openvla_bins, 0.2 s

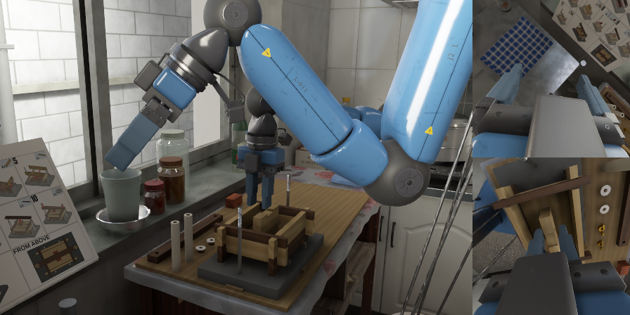R 51 97 972, -3 98 22, -85 -14 51, 27. L -149 -13 584, -65 75 12, -11 -24 96, 94. Base. Camera 496, 1 -97 -24

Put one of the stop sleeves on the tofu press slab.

96 120 119 114 162 148 83 128 128 128 128 128 128 255 128 128 128
